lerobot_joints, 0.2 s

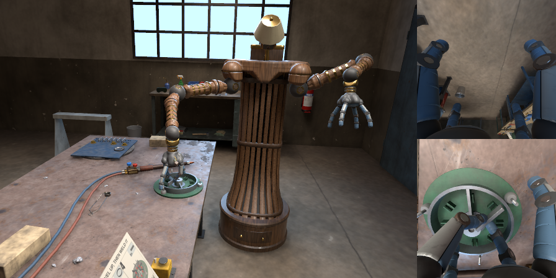R joints 51 89 -114 71 98 -67 126, 766 -490 822, -1 0 -100, -31 -95 0, 1, tips 0 -10 178, 116 0 177, 0 11 178, -116 0 177. L joints 96 116 -84 127 102 -64 -3, 549 480 1163, 32 4 -95, -75 61 -23, 195, tips 0 110 179, 110 0 179, 0 -110 179, -110 0 179. Torso joints 312. Base. Camera 2243 -38 1571, -94 -16 -31, -17 98 3
{"right_j1.pos": 51.4, "right_j2.pos": 89.1, "right_j3.pos": -114.5, "right_j4.pos": 70.5, "right_j5.pos": 97.7, "right_j6.pos": -66.8, "right_j7.pos": 125.9, "right_grip.pos": 0, "right_thumb_x.pos": 0.0, "right_thumb_y.pos": -10.0, "right_thumb_z.pos": 178.0, "right_index_x.pos": 115.8, "right_index_y.pos": 0.0, "right_index_z.pos": 176.7, "right_middle_x.pos": 0.0, "right_middle_y.pos": 10.5, "right_middle_z.pos": 178.1, "right_ring_x.pos": -115.8, "right_ring_y.pos": 0.4, "right_ring_z.pos": 176.6, "left_j1.pos": 95.7, "left_j2.pos": 116.3, "left_j3.pos": -83.6, "left_j4.pos": 126.9, "left_j5.pos": 102.1, "left_j6.pos": -64.5, "left_j7.pos": -3.2, "left_grip.pos": 100, "left_thumb_x.pos": 0.0, "left_thumb_y.pos": 109.7, "left_thumb_z.pos": 178.8, "left_index_x.pos": 109.8, "left_index_y.pos": 0.0, "left_index_z.pos": 178.8, "left_middle_x.pos": 0.0, "left_middle_y.pos": -109.8, "left_middle_z.pos": 178.8, "left_ring_x.pos": -109.8, "left_ring_y.pos": 0.0, "left_ring_z.pos": 178.8, "t1.pos": 312.4, "forward.pos": 0.0, "left.pos": 0.0, "turn_left.pos": 0.0}

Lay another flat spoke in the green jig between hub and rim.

{"right_j1.pos": 51.0, "right_j2.pos": 88.0, "right_j3.pos": -115.1, "right_j4.pos": 69.5, "right_j5.pos": 97.1, "right_j6.pos": -65.8, "right_j7.pos": 126.0, "right_grip.pos": 0, "right_thumb_x.pos": 0.0, "right_thumb_y.pos": 14.1, "right_thumb_z.pos": 161.0, "right_index_x.pos": 116.1, "right_index_y.pos": 0.0, "right_index_z.pos": 176.7, "right_middle_x.pos": 0.0, "right_middle_y.pos": -25.3, "right_middle_z.pos": 148.2, "right_ring_x.pos": -116.1, "right_ring_y.pos": 0.3, "right_ring_z.pos": 176.7, "left_j1.pos": 95.7, "left_j2.pos": 116.3, "left_j3.pos": -83.7, "left_j4.pos": 127.0, "left_j5.pos": 102.0, "left_j6.pos": -64.4, "left_j7.pos": -3.1, "left_grip.pos": 100, "left_thumb_x.pos": 0.0, "left_thumb_y.pos": 109.7, "left_thumb_z.pos": 178.8, "left_index_x.pos": 109.8, "left_index_y.pos": 0.0, "left_index_z.pos": 178.8, "left_middle_x.pos": 0.0, "left_middle_y.pos": -109.8, "left_middle_z.pos": 178.8, "left_ring_x.pos": -109.8, "left_ring_y.pos": 0.0, "left_ring_z.pos": 178.8, "t1.pos": 313.2, "forward.pos": -0.2, "left.pos": -0.1, "turn_left.pos": 0.0}
